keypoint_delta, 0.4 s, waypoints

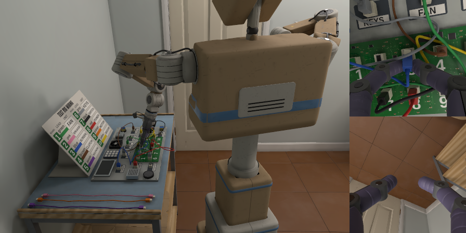R 438 541 1277, -8 98 16, -89 0 -45, 26, tips 0 -21 146, 0 21 147. L -194 717 1166, -33 94 -6, 16 11 98, 5, tips 0 11 145, 0 -11 146. Base. Camera 772, -2 45 89, 100 5 0

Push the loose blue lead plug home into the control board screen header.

R500500500504500502496500498t500499500i500501500 L476475501556512491558514500t500470482i500543468 B500500500
